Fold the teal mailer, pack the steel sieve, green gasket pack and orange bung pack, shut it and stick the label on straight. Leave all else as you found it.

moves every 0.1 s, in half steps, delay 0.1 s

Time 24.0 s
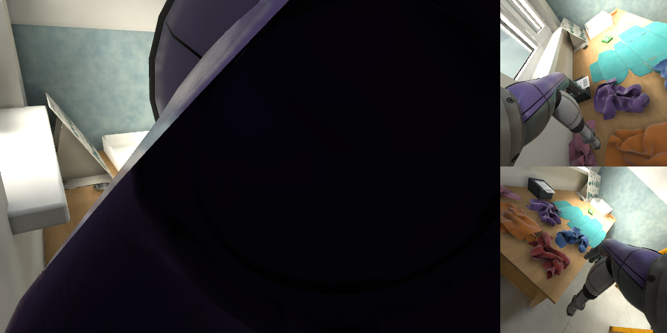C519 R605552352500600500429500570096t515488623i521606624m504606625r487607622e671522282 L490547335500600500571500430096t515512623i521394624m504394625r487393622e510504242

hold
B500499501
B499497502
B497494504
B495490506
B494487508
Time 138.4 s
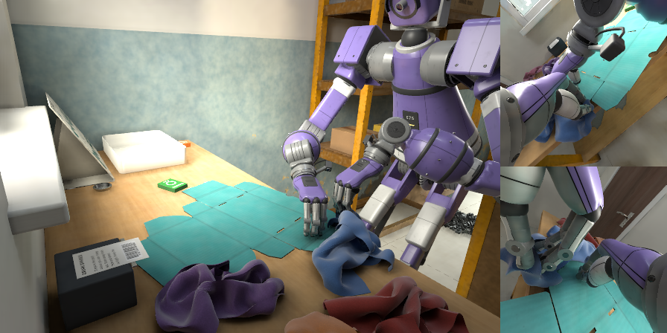C519 R542600420503594466507466406000t513550621i522546624m504551624r487551622e554568530 L564592436500600498592501538000t522452622i521437626m509445629r488450623e651565413

hold
hold
hold
L503502495504496499500
R495546507 L502506488506490499500
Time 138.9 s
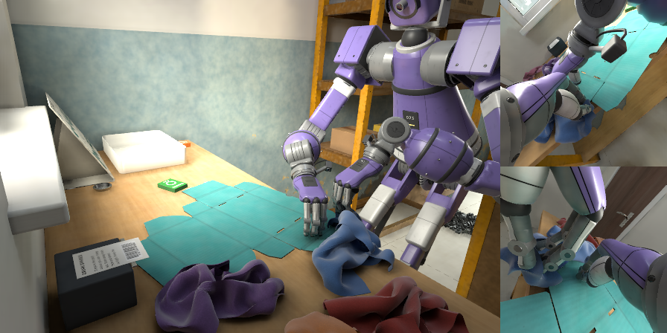C519 R542600420503594466507466406000t513550621i522546624m504550624r487551622e554568530 L563592436500600499592501539000t522452622i521437626m509445629r487450623e651565413

L503508481504486499500r501506497
L502510475502482498500
L502508471502482498500
L499508470502482500500
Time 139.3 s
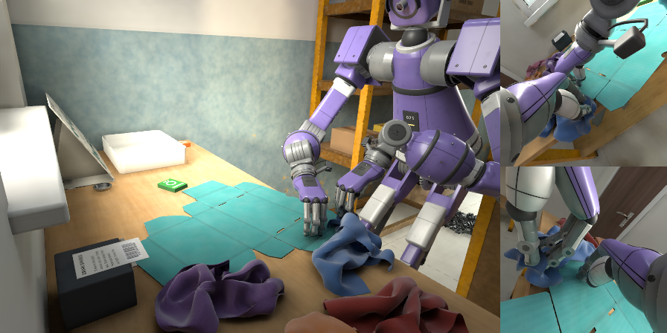C519 R542600420503594466507466406000t513550621i522546624m504551624r487551622e554568530 L564594432500600501588500548000t522453622i521438626m509446629r487451622e652566413

L499508466500480500500
L499508464500480498500
L497508464500482498500
L495506464500484498500
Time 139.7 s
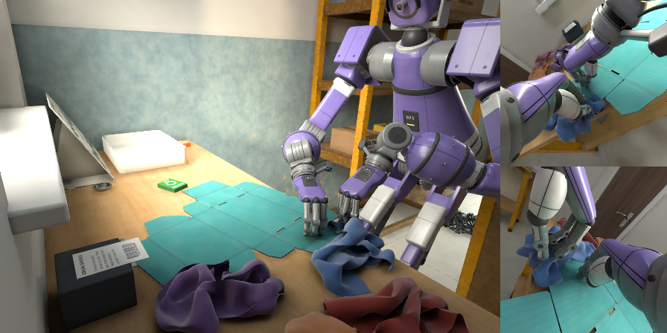C519 R542600420503594466507466406000t513551621i522546624m504551624r487551622e554568530 L564595426500600502581499559000t522453622i521438626m509446629r488453621e652566414

L493508465500486498500
L491510465500490500500
L489510467498492500500
Rt505520489 L492510471498494498500
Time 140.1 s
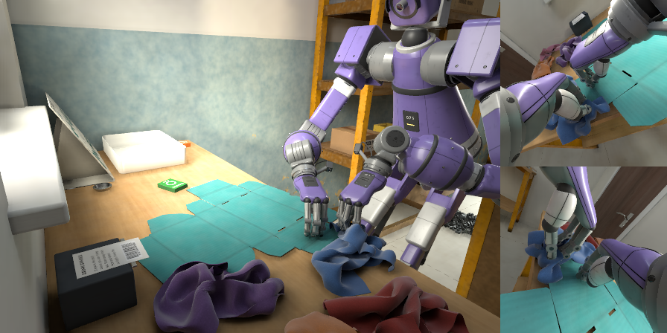C519 R543600419503594465507465407000t513551621i522548624m504552624r487551622e554568529 L562597421499600502576499565000t523453623i521439626m509446629r488455620e651566414

L495510479
L497512482
R492548511 L500514484
L500516484
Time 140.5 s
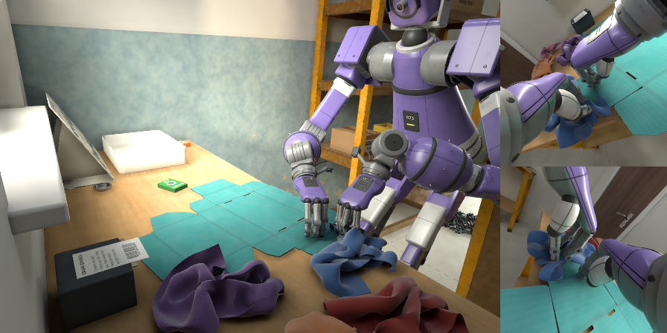C519 R543600419503594465508465407000t514552621i522548625m504552624r487551622e554568529 L561598420499600502575499566000t523454623i521440626m509447628r488455620e651566415

R492548511
hold
R492550511
L502512486500496498500
hold
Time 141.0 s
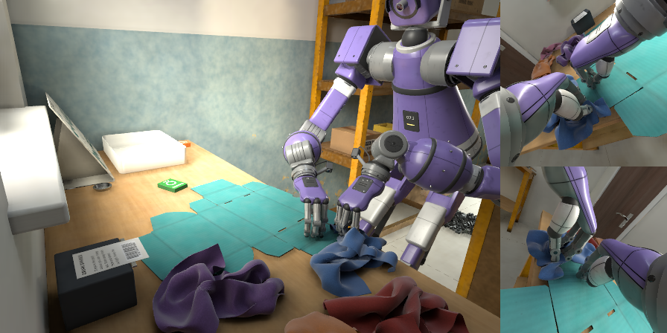C519 R542600419503594465508465407000t514552621i522548625m504552624r487551622e554568529 L561598419499600502575500566000t524454623i521440626m508448628r488456620e651567415

hold
L502516486
L502522486
L502526486
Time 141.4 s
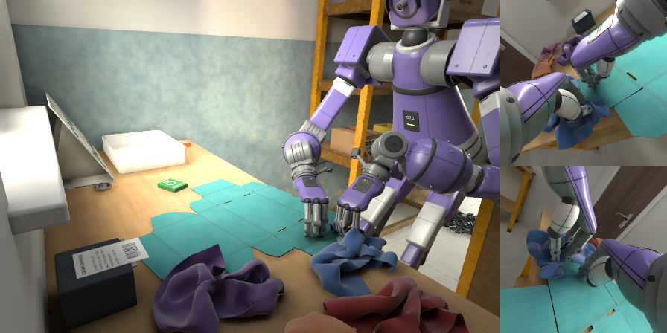C519 R542600419503594465508465407000t514552621i523548625m504552624r487551622e554568529 L560599419498600502575500566000t524454623i521440626m508449627r488456620e651567415

L504530487
L506534487
L506536489t495475487
L506538489
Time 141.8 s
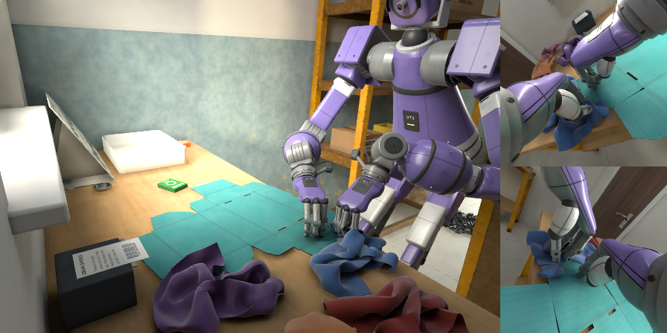C519 R542600419503594465508465407000t514552620i522548625m504552624r487551622e554568529 L560599419497600501575501566000t525454623i521440626m508451626r488456619e651567415

hold
L507538491
hold
L509540493
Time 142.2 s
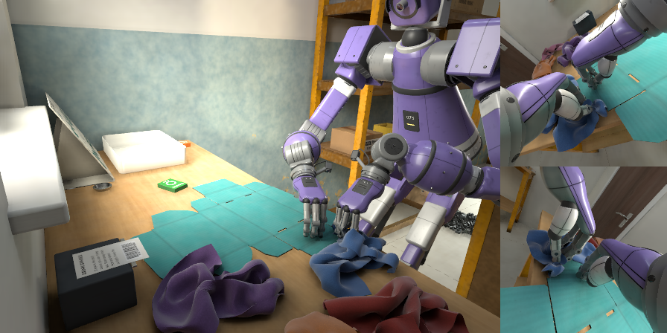C519 R542600419503594465507465407000t514552620i523549625m504552624r487551622e554568529 L560599418497600501575502566000t525454623i521440626m508452625r488457619e651567415

hold
hold
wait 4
L507530495
L505518495
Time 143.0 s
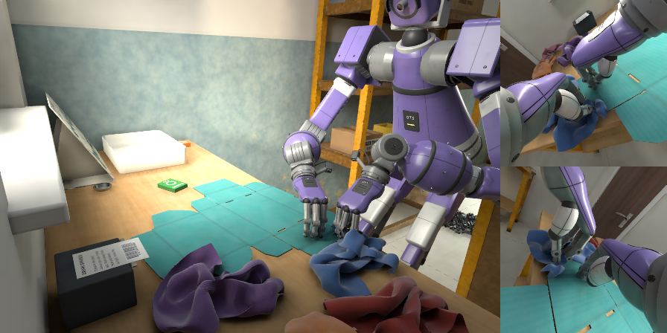C519 R542600419503594465507465407000t514552620i523549625m504552624r487551622e554568529 L560599418497600501575502567000t525454623i521440626m508451625r488457619e651567415

L504508497
L504500499
L502498500
hold
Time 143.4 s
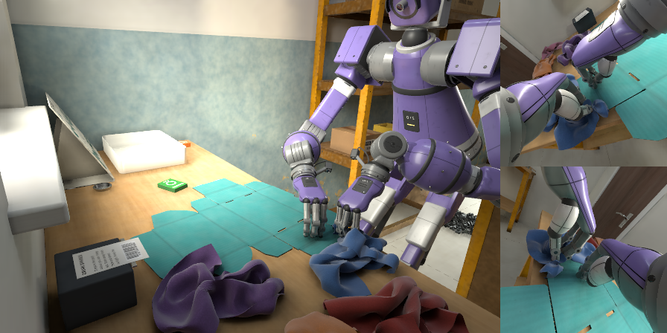C519 R542600419503594465507465407000t514552620i523549625m504552624r487551622e554568529 L561598419499600501574500567000t525454623i521440626m508451626r488456620e651567415

hold
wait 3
L495498497
L493494497
L491492497
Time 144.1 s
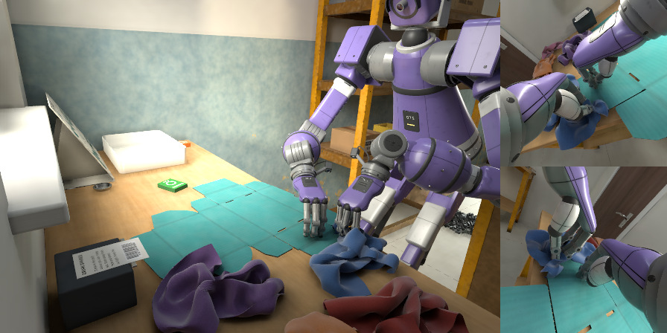C519 R542600419503594465507465407000t514552620i523549625m504552624r487551622e554568529 L560598419500600502574499567000t525454623i521440626m508452626r488456620e650567415

L493492497
L493492497
L493492497
L493492497
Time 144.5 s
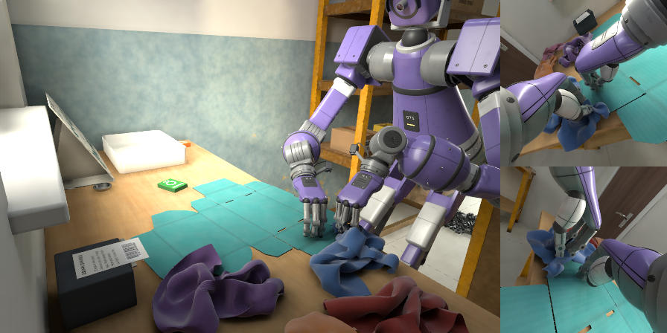C519 R542600419503594465507465407000t514552620i523549625m504552624r487551622e554568529 L559595418499600502574499567000t525454623i521440626m508452626r488456620e648567415

L493492497
L491492497
L491492497
L493492495
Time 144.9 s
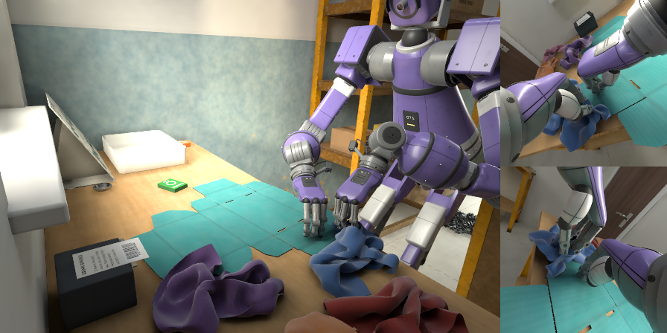C519 R542600419503594465507465407000t514552620i523549625m504552624r487551622e554568529 L558593418500600502574499567000t525454623i521440626m508452626r488456620e647566414

L493492495
L491492495
L491492495
L493492495
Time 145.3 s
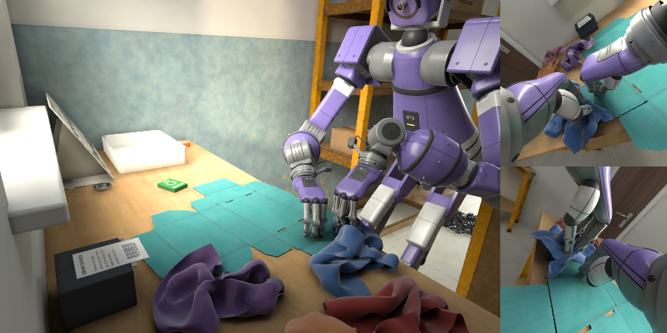C519 R542600419503594465507465407000t514552620i523549625m504552624r487551622e554568529 L557591418499600502574499567000t525454623i521440626m508452626r488456620e645566414

L493492495
L491492493
L491494493
L491494493
